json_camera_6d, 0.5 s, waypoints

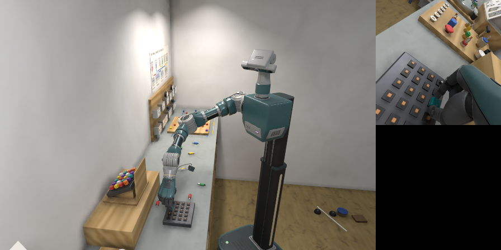R -81 390 1199, 0 92 39, -15 39 -91, 4, tips 16 33 124, 16 60 125, 6 45 63, -10 43 55, -22 42 51. Base. Camera 866, 0 -92 -39
{"arm": {"position": [-0.081, 0.390, 1.199], "rotation": [0.988, 0.058, -0.141, -0.153, 0.389, -0.909], "gripper": 0.004, "thumb": [0.016, 0.033, 0.124], "index": [0.016, 0.060, 0.125], "middle": [0.006, 0.045, 0.063], "ring": [-0.010, 0.043, 0.055], "little": [-0.022, 0.042, 0.051]}, "base": [0.000, 0.000, 0.000]}

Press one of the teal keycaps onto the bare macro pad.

{"arm": {"position": [-0.081, 0.391, 1.199], "rotation": [0.989, 0.061, -0.137, -0.150, 0.384, -0.911], "gripper": 0.000, "thumb": [0.018, 0.050, 0.118], "index": [0.019, 0.045, 0.120], "middle": [0.006, 0.045, 0.063], "ring": [-0.010, 0.043, 0.055], "little": [-0.022, 0.042, 0.050]}, "base": [0.000, 0.000, -0.001]}
